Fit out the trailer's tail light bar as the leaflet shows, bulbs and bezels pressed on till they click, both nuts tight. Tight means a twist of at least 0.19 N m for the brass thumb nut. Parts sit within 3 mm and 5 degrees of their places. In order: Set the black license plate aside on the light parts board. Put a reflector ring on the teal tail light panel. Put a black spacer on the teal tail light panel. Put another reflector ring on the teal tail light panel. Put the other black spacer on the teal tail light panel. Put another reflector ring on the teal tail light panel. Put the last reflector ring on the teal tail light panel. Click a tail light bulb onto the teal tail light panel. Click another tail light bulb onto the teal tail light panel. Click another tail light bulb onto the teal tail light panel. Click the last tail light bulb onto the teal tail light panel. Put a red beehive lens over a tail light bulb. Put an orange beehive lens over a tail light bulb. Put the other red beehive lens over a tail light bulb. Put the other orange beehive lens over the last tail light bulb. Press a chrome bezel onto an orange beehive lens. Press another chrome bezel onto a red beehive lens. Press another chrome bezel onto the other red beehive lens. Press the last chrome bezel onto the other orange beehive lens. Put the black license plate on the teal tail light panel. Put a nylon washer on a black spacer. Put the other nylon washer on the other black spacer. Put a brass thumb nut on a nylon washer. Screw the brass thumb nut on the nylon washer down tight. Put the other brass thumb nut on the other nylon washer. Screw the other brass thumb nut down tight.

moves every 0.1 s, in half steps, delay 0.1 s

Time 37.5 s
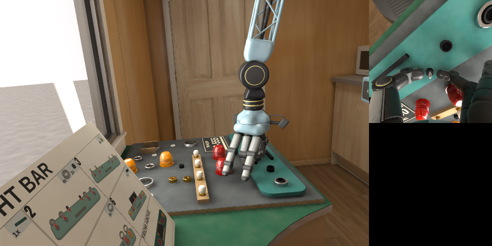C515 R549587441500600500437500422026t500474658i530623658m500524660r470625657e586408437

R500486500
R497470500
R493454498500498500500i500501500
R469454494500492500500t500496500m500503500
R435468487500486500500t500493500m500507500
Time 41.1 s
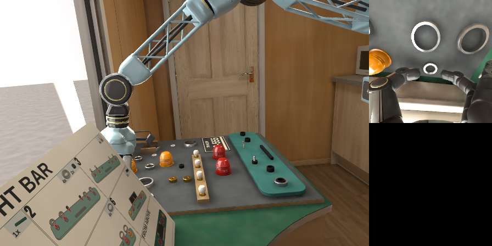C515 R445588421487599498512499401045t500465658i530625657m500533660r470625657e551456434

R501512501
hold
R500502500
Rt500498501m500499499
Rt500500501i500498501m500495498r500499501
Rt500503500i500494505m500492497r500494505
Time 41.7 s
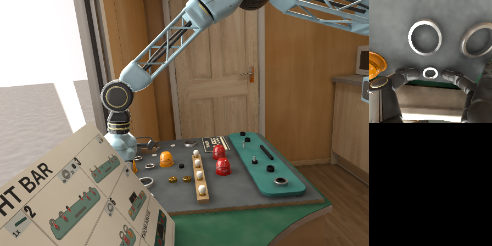C515 R445591421487599497512499401044t500465658i530624658m500532659r470624657e550458434

Rt500505499i500493506m500491498r500491508
Ri500492506r500492507
Rt500504499i500492506m500496500r500492506
Ri500492506r500492506
R500502503501500501500i500492506r500495503
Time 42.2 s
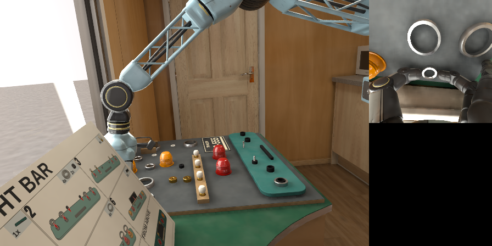C515 R445591420487599497512498401032t500469657i530619661m500524658r470613667e550458435

Rt500503500m500497500
Ri500492506r500501499
Rt500503499m500496499
Rt500503499i500492506m500495499
hold
Rt500503499
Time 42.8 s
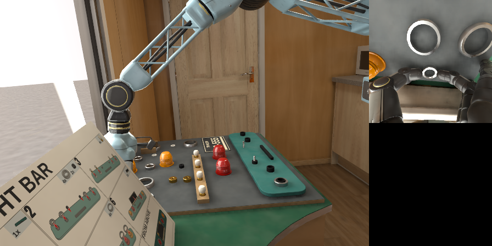C515 R445591420487599496512497401030t500470658i530617664m500524659r470607671e550458435

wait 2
R500496503
R501486504
R503470503504504501500t500504499i500492505m500495498
R510456502503510500500i500493505
R534446501500518500500i500494504
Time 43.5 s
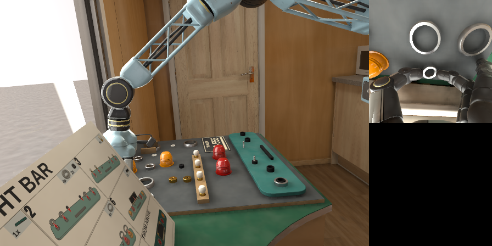C515 R445588421486599497511498401029t500471657i530610668m500523659r470606671e551455435

R564448503500528500500i500494503m500495498
R589458503500536500500i500498501
R606472501501538499500i500499500
R613484505501540499500i500497501
R615490504500540497500
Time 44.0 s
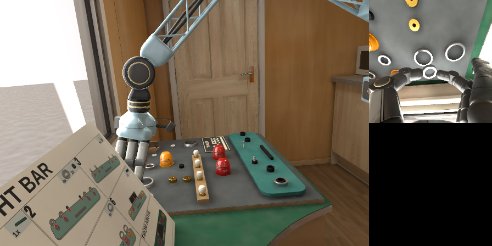C515 R463577421485599501485499401028t500471658i530604672m500523659r470606671e562434430

R615496504500540497500e550438457
R615500504500540497500e549444453
R615500504500540497500
R615500504500540497500
R615500504500540497500
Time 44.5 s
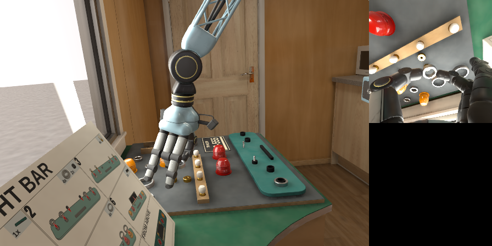C515 R493575423486599506449498414028t500471658i530600673m500523659r470606671e576417420

R615500504500540497500
R615500504500540497500
R613502505500540497500
R613502505501540499500
R615502504503540497500
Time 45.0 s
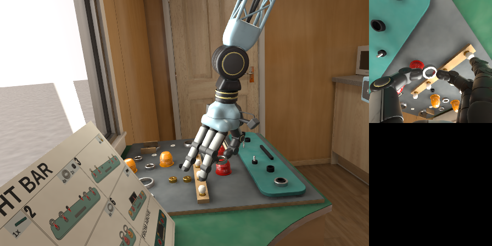C515 R524575424490599509421498438028t500471658i530600673m500523659r470606671e589407411

R615502504500540497500
R609506503500538497500
R590512505500528497500
R568518501500516497500
R535520502
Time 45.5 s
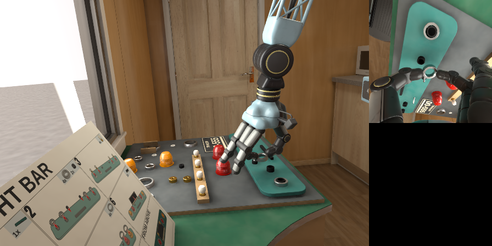C515 R552576426494599513405498468028t500471658i530600673m500523659r470606671e599401404

R513520502t500502500r500505497
R501512501501500499500i500504498m500497499r500507495
Ri500506497r500508494
R499500499i500507496r500507494
R500500500i500506497r500507495
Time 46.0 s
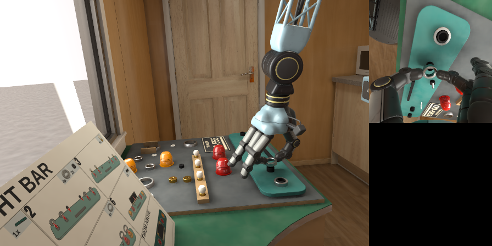C515 R557580426495599513404499471028t500471658i530603672m500523660r470609670e597402403

hold
hold
R500506503i500501499r500504497
R499512504
R497518503
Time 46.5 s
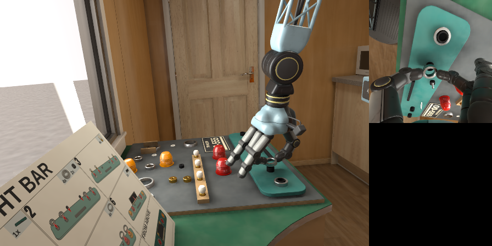C515 R557581426495599513404499471028t500471658i530609669m500523660r470615665e597403403

R499520501
R501522499
R501520499
R500514500
R500510503
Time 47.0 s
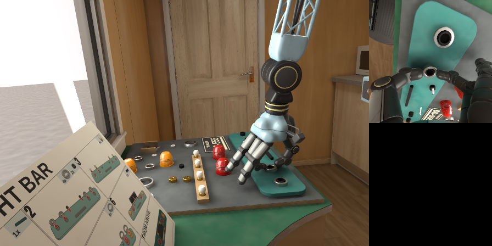C515 R557586426495599513404499471028t500471658i530610668m500523659r470616664e592406403

hold
Ri500499501r500499500
Rt500504498i500498502m500497500r500498501
Ri500495503r500498502
Rt500503499i500496502r500497503
